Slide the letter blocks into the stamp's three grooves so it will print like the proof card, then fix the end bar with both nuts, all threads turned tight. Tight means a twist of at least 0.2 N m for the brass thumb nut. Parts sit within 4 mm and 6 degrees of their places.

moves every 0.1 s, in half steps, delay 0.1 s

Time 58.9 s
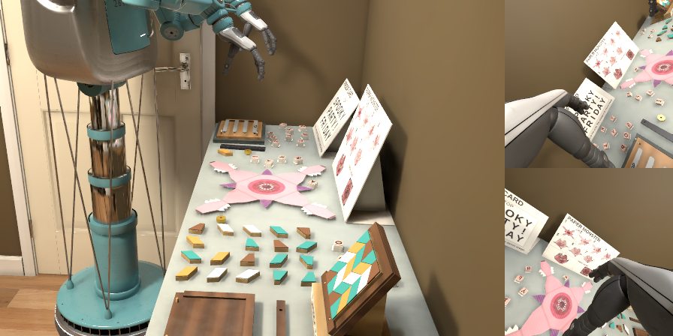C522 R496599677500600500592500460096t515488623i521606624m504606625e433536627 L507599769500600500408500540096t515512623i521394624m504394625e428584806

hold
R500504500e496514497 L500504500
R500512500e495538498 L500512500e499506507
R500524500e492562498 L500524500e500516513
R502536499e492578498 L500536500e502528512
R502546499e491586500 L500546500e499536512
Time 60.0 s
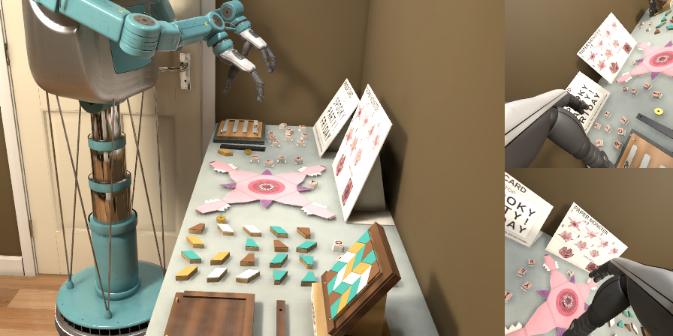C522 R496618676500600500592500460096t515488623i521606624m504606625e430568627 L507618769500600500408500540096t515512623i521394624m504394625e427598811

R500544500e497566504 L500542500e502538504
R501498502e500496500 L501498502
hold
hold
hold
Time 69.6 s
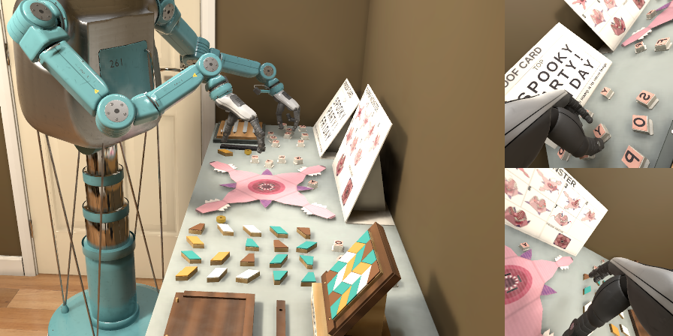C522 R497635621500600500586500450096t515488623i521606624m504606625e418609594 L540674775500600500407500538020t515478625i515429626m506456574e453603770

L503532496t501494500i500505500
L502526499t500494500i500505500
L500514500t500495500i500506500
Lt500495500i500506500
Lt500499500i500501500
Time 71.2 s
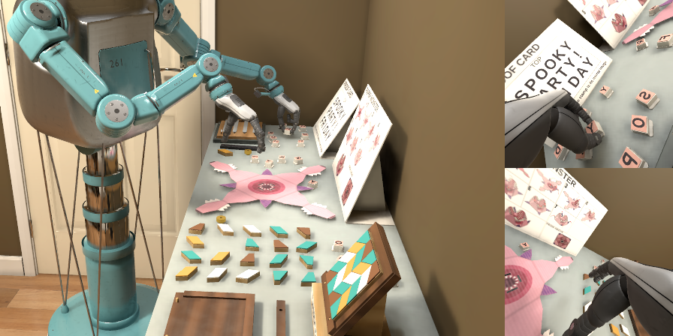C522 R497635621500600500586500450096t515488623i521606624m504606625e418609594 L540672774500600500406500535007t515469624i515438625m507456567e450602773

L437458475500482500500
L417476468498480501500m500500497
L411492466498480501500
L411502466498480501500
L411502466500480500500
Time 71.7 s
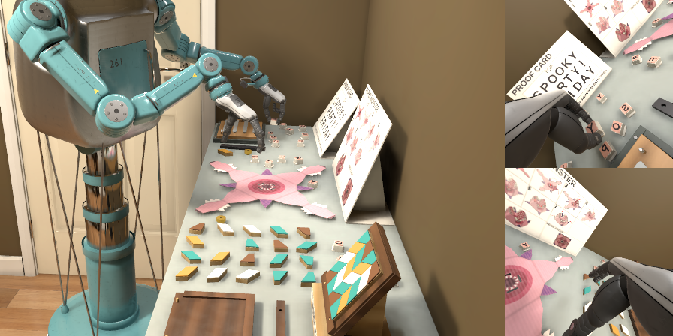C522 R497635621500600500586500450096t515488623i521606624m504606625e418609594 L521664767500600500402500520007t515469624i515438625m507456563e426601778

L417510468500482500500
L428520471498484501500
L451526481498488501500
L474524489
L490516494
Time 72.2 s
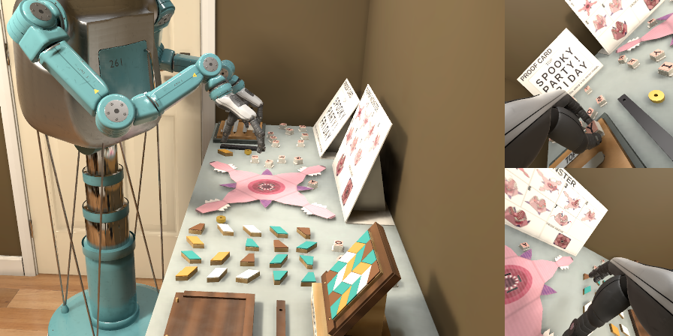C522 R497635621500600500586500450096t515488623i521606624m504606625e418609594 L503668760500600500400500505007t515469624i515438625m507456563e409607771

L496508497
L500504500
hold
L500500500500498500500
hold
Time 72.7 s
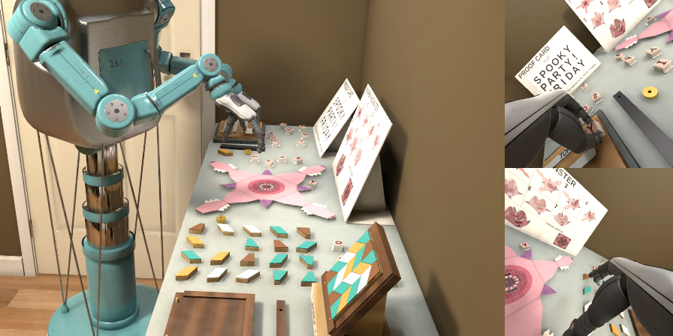C522 R497635621500600500586500450096t515488623i521606624m504606625e418609594 L503670760500600500400500505007t515469624i515438625m507456563e408607770

hold
hold
L501506502
L500512504
L499514503
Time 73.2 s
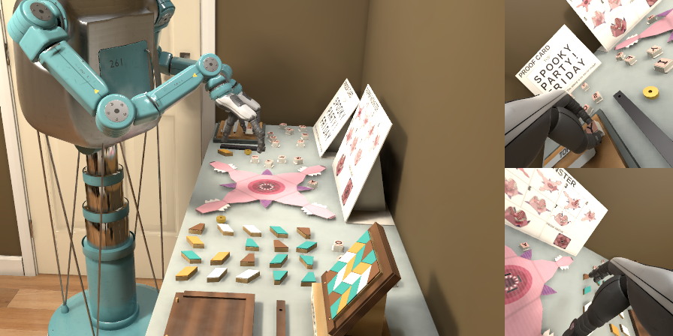C522 R497635621500600500586500450096t515488623i521606624m504606625e418609594 L503671760500600500400500505007t515469624i515438625m507456563e409608770

L499514503
L499510503500498500500
L499508507
L499504510
L499502512t501489497i502511497m500499500
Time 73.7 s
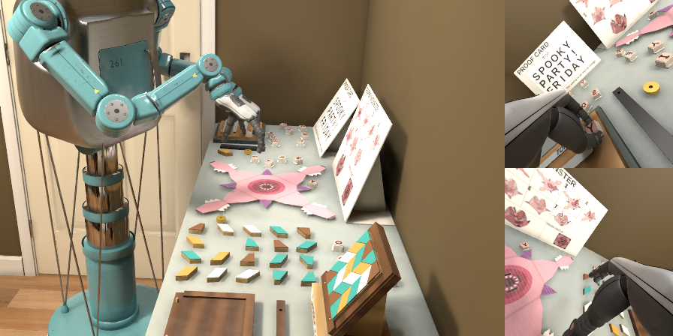C522 R497635621500600500586500450096t515488623i521606624m504606625e418609594 L502673762500600500400500504007t515469624i515438625m507456563e409608770

L500500509t500496499i500504499
Lt500501500i500499500m500501500
Lt500501500i500499500m500501500
Lt500502500i500498500
Lt500502500i500497500
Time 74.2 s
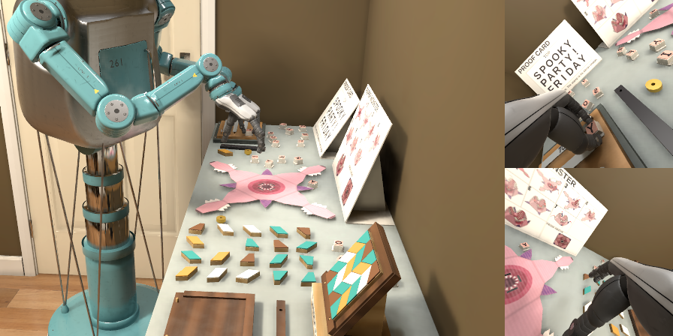C522 R497635621500600500586500450096t515488623i521606624m504606625e418609594 L502673763500600500400500504010t515471624i515436625m507456563e409607770

Lt500504500i500494500m500500502
Li500493500m500500504
Li499493500m500501507
Li499493501m500501507
Lt500501500i499492501m500500505
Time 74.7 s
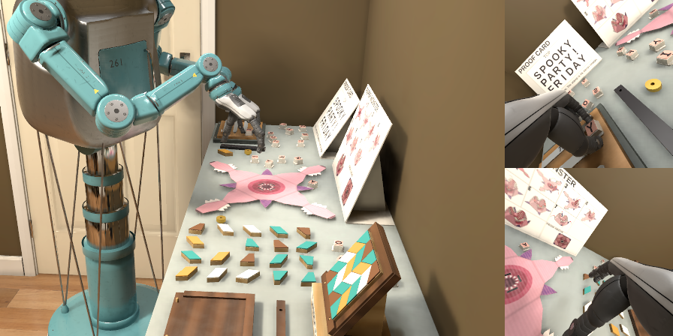C522 R497635621500600500586500450096t515488623i521606624m504606625e418609594 L502673763500600500400500504014t515475624i515434624m507457569e408607770

L504494500m499499504
L504484500i499491501m500500502
L504476495500490500500m500500502
L503476489500468500500i500493501
L502480483500444500500m500499501
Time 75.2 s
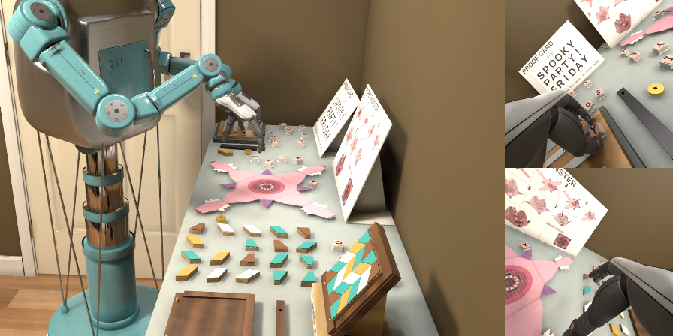C522 R497635621500600500586500450096t515488623i521606624m504606625e418609594 L503669762500600500400500494019t515476624i515426625m507457573e407610767

L499492478501422502500i500499500
L498498476501410502500i500504500e518572395
L500500475500406500500i500505500e536548431
L501500477502406499500e553530463
L501500477503404501500i500503500e569526468
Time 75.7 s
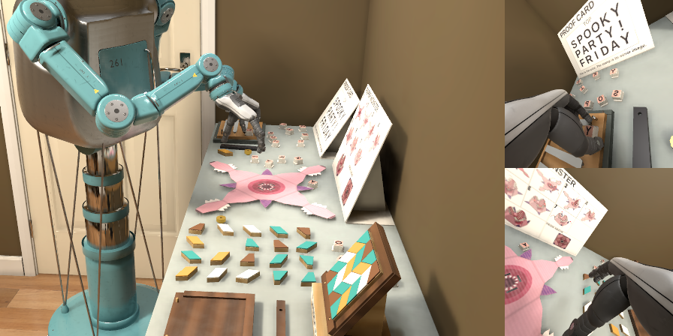C522 R497635621500600500586500450096t515488623i521606624m504606625e418609594 L502668756500600499433499425018t515476624i515429626m507456574e413625747

L501500477503406501500e577526457
L499506478501408502500e579528435
L500516487501424502500e563522436
L501526506501460502500
L500526521
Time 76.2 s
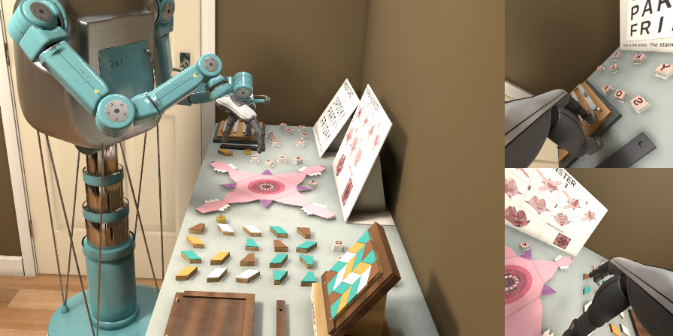C522 R497635621500600500586500450096t515488623i521606624m504606625e418609594 L503671752500600500496500400018t515476624i515430626m507456574e428631734

L500514525
L501504522500500500500
L502500524
L501500527
L501500527
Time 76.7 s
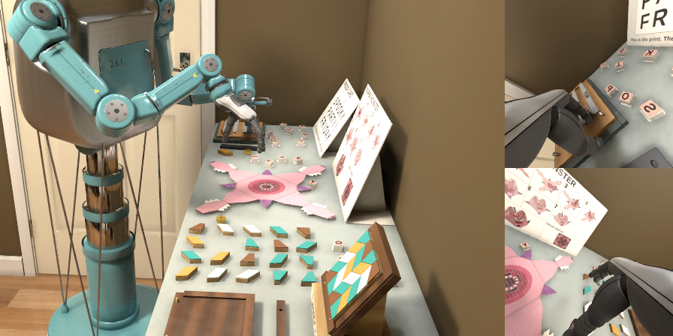C522 R497635621500600500586500450096t515488623i521606624m504606625e418609594 L503673759500600500496500400018t515476624i515430626m507456574e428630737

L500500521
hold
hold
hold
L500488500
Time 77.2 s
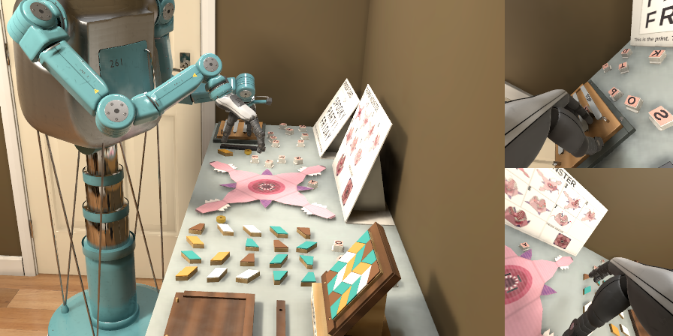C522 R497635621500600500586500450096t515488623i521606624m504606625e418609594 L503673762500600500496500400018t515476624i515430626m507456574e428630738

L504476500t500502500i500498500
L522462504501498493500
L548456508500494487500
L576470514500492479500
L595490517500490475500e563492495
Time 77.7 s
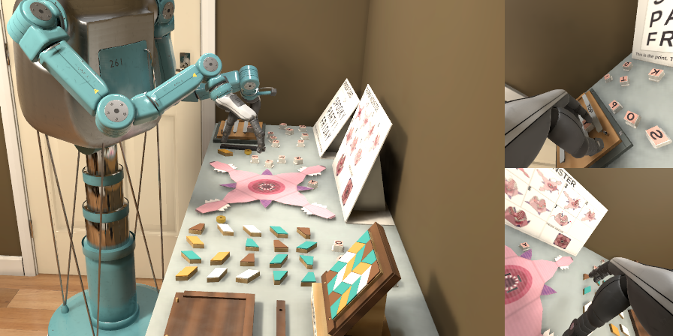C522 R497635621500600500586500450096t515488623i521606624m504606625e418609594 L512665763509600500499500400020t515478624i515428626m507456574e435629738

L604500517500488470500e567490494
L607500517501488468500
L606500516504488469500
L603504515504490469500
L596520514504490469500
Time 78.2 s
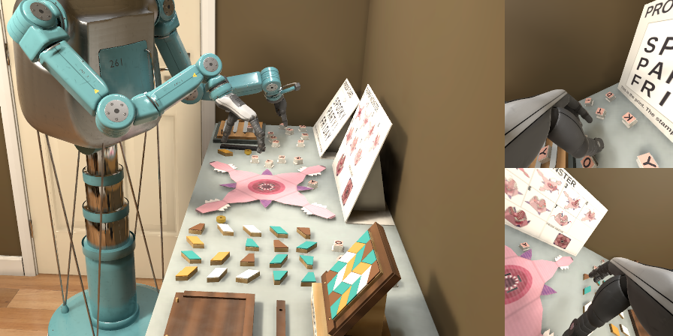C522 R497635621500600500586500450096t515488623i521606624m504606625e418609594 L541665768535594504510500401021t515478624i515428626m507456574e454625735

L584538512503490471500
L554542507504492478500
L524538503502496487500
L507526501502498495500
L503512501501500497500
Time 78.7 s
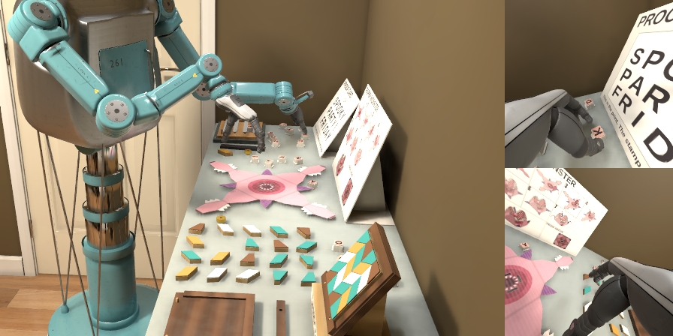C522 R497635621500600500586500450096t515488623i521606624m504606625e418609594 L554673770548587508516500401021t515478624i515428626m507456574e463622732

hold
hold
hold
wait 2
L503508505
L506514511
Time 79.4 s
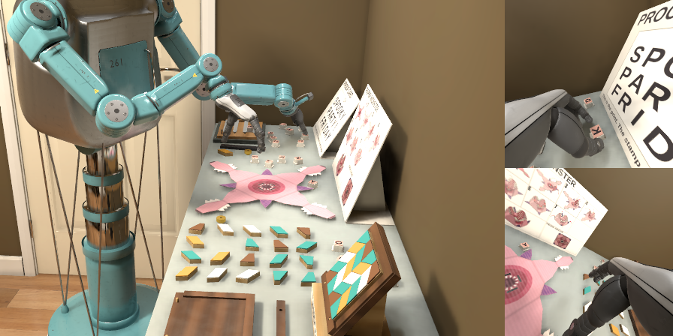C522 R497635621500600500586500450096t515488623i521606624m504606625e418609594 L554674770549587508516500401021t515478624i515428626m507456574e463622732

L507520510
L506524508t501497500i500504500
L502520504t501491500i500507500
L501514502t500490500
L500508500499500498500t500496500i500507500
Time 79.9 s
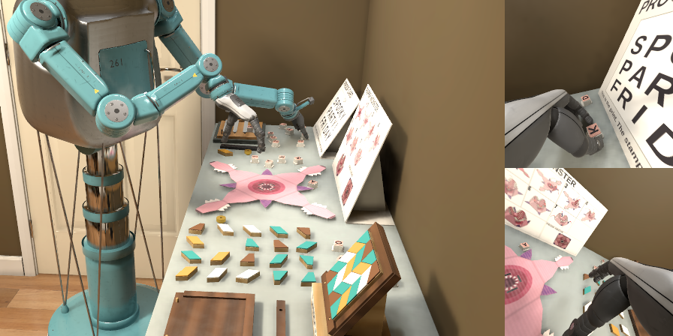C522 R497635621500600500586500450096t515488623i521606624m504606625e418609594 L555679772549587508516500401013t515473624i515433626m507456574e466620732

Lt500501500i500502499
Lt500496499i501508498m500500499
Lt501488496i502512496m500500497
Lt501483495i502515495
Lt501484495m500500497
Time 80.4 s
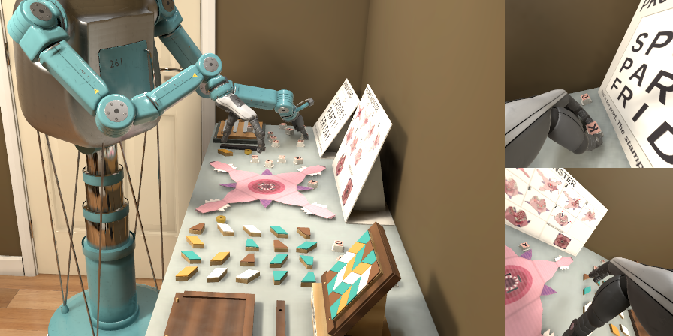C522 R497635621500600500586500450096t515488623i521606624m504606625e418609594 L555680772550587508516500401009t515471624i515437625m507456572e466620732

Lm500500497
Lm500500497
L500498500m500500497
L500488500
L500472500m500500497
L496450500
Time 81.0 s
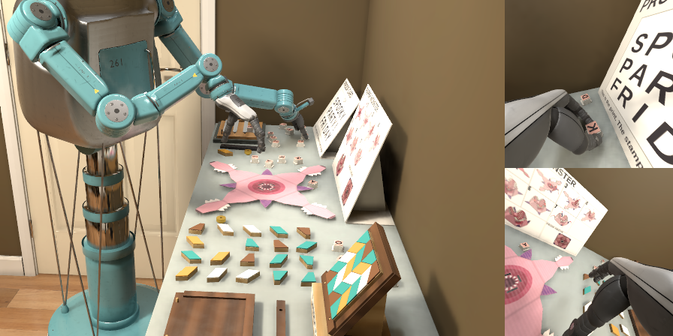C522 R497635621500600500586500450096t515488623i521606624m504606625e418609594 L555678772550587508516499401009t515470624i515437625m507456567e465620733

L487434498500502500500m500500497e471512513
L459440490500506500500
L428456484500510500500m500499498
L408478481500510500500
L403492480500510500500
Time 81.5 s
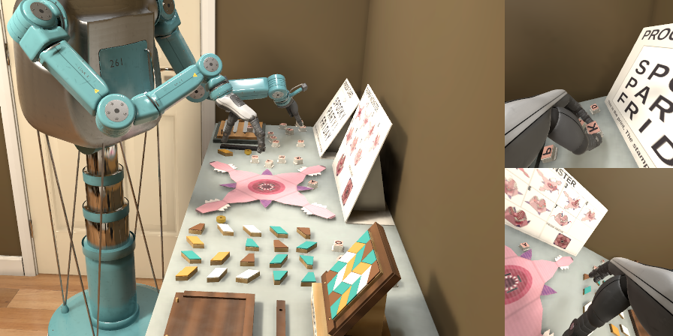C522 R497635621500600500586500450096t515488623i521606624m504606625e418609594 L545664770550586505511500401009t515470624i515437625m507455563e447627736

L399502477500510500500
L397502478500510500500e388506524
L398502480500510500500e389488555
L400504479501510502500e394474561
L405512479500510500500e402466555
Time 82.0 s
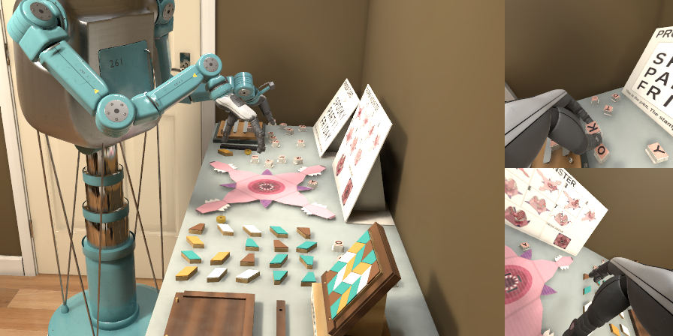C522 R497635621500600500586500450096t515488623i521606624m504606625e418609594 L518664764551586501502500400009t515470624i515437625m507455563e418627744

L414522480498510501500e416462547
L441530487e448468539
L469530494e477482521
L490520499500502500500
L497510499
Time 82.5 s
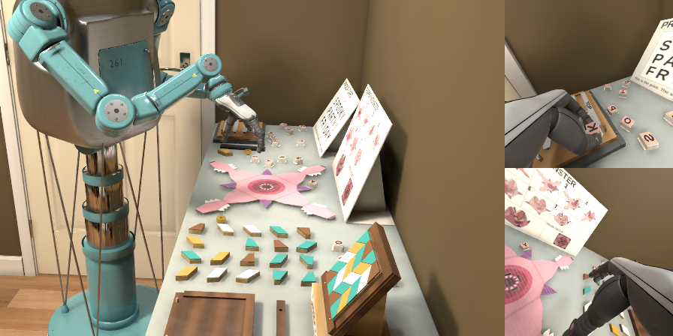C522 R497635621500600500586500450096t515488623i521606624m504606625e418609594 L502670760550586498496500400009t515470624i515437625m507455563e406621752

hold
hold
L500500500
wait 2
L501506502
L502512504498502501500
L501514502
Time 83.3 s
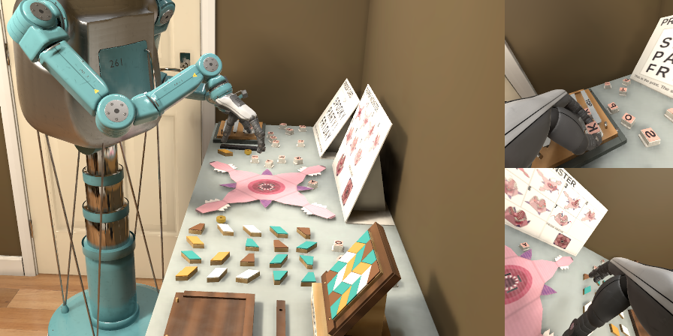C522 R497635621500600500586500450096t515488623i521606624m504606625e418609594 L502671760550586497496500400009t515470624i515437625m507455563e406621752

L501512502
L501510502
L501508506
L500506513
L499504523t501489497i502511497
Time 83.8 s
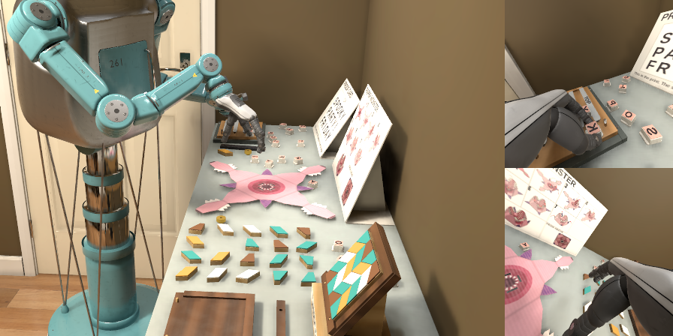C522 R497635621500600500586500450096t515488623i521606624m504606625e418609594 L502674761550586497495499400009t515470624i515437625m507455563e406621752

L500504534t500496499i500503499
L502504542t500501500i500499500
L502502542i500498500
L501502536t500501500i500497500e502488521
L501500522t500502500i500497500
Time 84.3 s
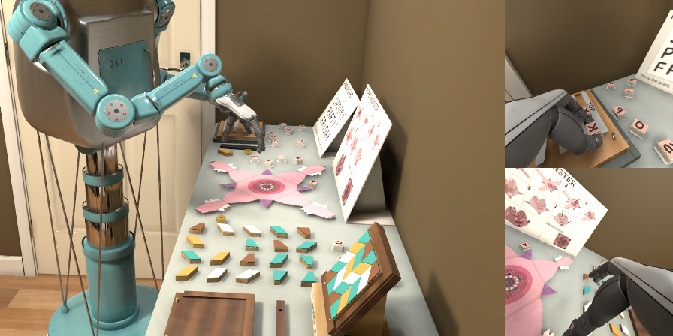C522 R497635621500600500586500450096t515488623i521606624m504606625e418609594 L503674770550587496495499400012t516472624i515435625m507455563e406618756

Lt500503500i500497500
Lt500502500m500501502
Lm500501505
Lt500501500i500499500m500502507
L500496500m499501507
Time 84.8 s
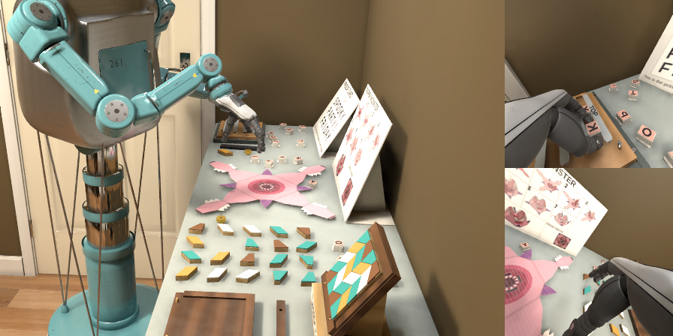C522 R497635621500600500586500450096t515488623i521606624m504606625e418609594 L503674772550587497495499400016t515475624i515432625m507456567e406618757

L500478500m499500506
L500460500m500500502
L500454500m500500502
L500458500e499488514
L500474500
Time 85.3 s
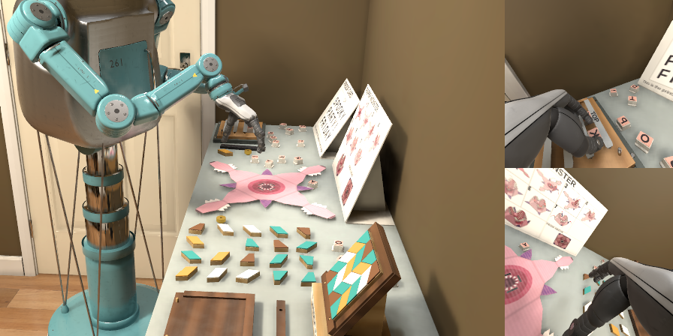C522 R497635621500600500586500450096t515488623i521606624m504606625e418609594 L503666772550587497495499400016t515475624i515431625m506457573e405616759

Lm500499501
hold
hold
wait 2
B503497498
B507492494
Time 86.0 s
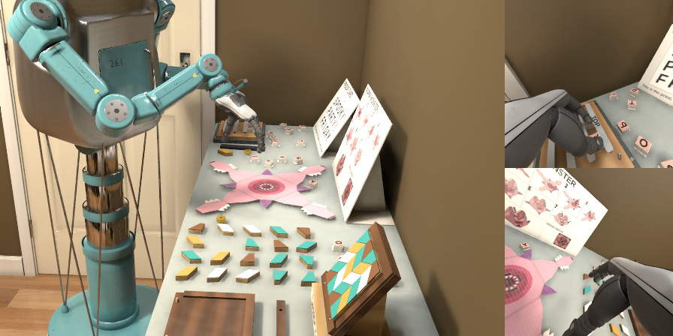C522 R497635621500600500586500450096t515488623i521606624m504606625e418609593 L503664772550587497495499400017t515475624i515431625m506456574e406615759

B513485489
B519479485
B524473481
B527467477
B531462474
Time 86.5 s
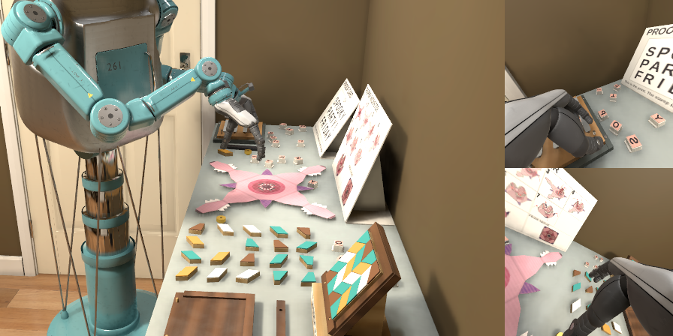C522 R497635601500600500584500445096t515488623i521606624m504606625e416609575 L511664751550587494489499401017t515475624i515431625m506456574e414615741

B535459471
B538455469
B541452467
B542450465
B543448464
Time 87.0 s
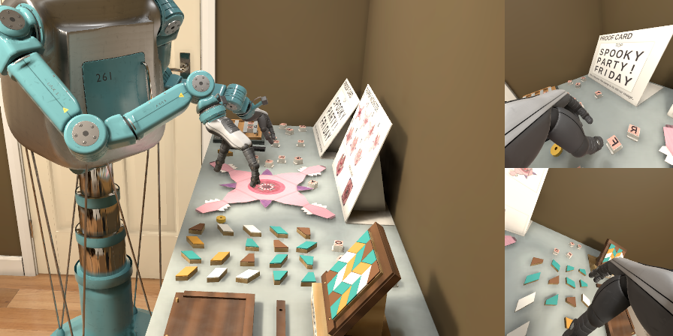C522 R492635556500600500576500436096t515488623i521606624m504606625e408609540 L524664704549587488478499403017t515475624i515431625m506456574e427616705

B544447463
B544447463
B544447463
B543449465
B541452467
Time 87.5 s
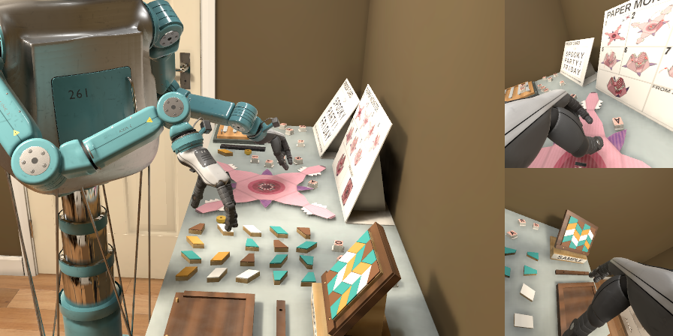C522 R480635504500600500566500425096t515488623i521606624m504606625e395609500 L533664646546587481464499407017t515475624i515431625m506456574e437616661

B538455468
B535458470
B531462474
B528467477
B524473481
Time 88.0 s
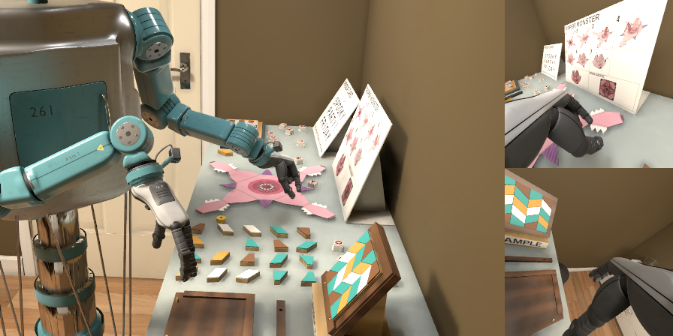C522 R465635465500600500558500418096t515488623i521606624m504606625e380609472 L533664600544587476454499411017t515475624i515431625m506456574e440616627

L501500502500500500500 B519478485
B514484489
B508490493
hold
hold
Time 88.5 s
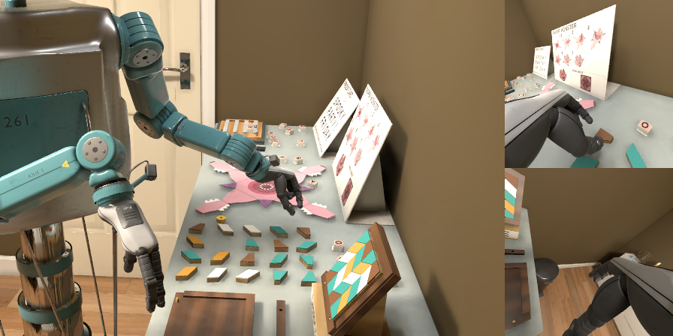C522 R457635449500600500554500416096t515488623i521606624m504606625e375609462 L532663581543587475450500413017t515475624i515431625m506456574e440616615

hold
hold
hold
hold
hold
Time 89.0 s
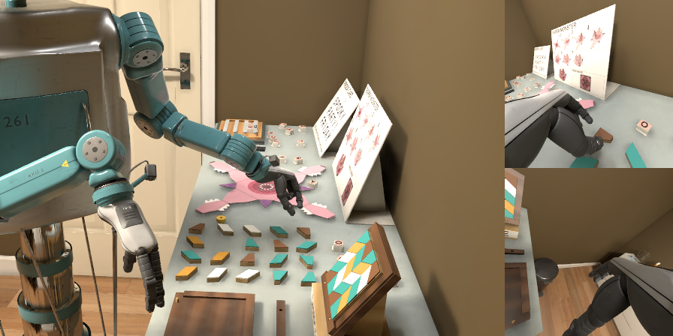C522 R458635450500600500554500416096t515488623i521606624m504606625e375609462 L532664582543587474450499413017t515475624i515431625m506456574e440616615

L515500490502496504500t500503500i500498500
L531502477504490507500
L552504461507484512500t500502500
L565504452509478516500e600530424
L573502445508476519500e611520411
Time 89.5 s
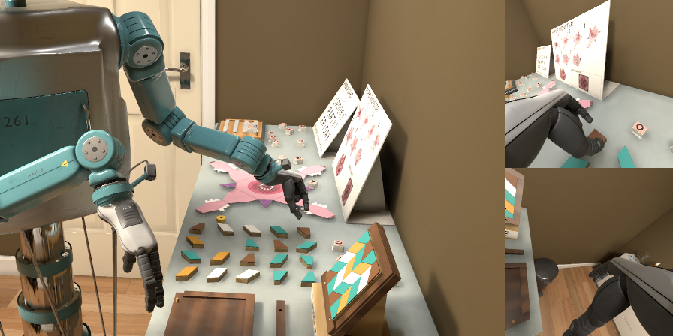C522 R458635450500600500554500416096t515488623i521606624m504606625e375609462 L540664576539590481458499409020t515478624i515429625m506456574e454621604

L574506444508476519500e608510401
L568520450508476519500e594500400
L555534459507478517500
L534534475504486512500
L514528488501492506500
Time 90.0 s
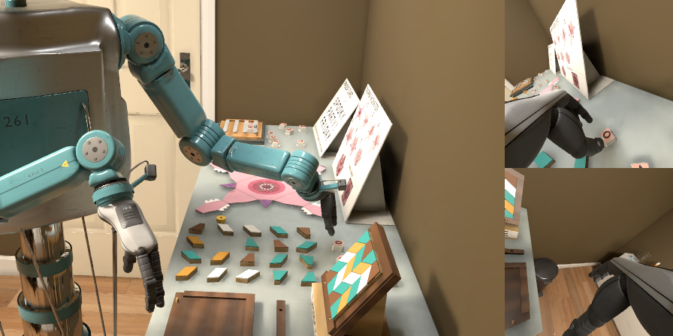C522 R458635450500600500554500416096t515488623i521606624m504606625e375609462 L556670564527596494478500402020t515478624i515429625m506456574e476621580

L505518497
hold
hold
L500502500
hold
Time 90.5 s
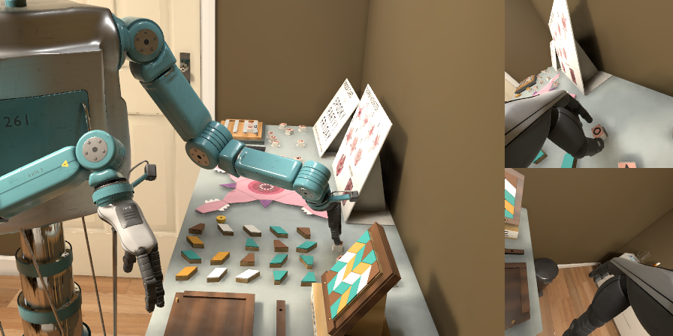C522 R458635450500600500554500416096t515488623i521606624m504606625e375609462 L557673563525597495480500402020t515478624i515429625m506456574e477621578

hold
hold
L502514504
L506526508t500498500i500502500
L506530506t500492500i500507500
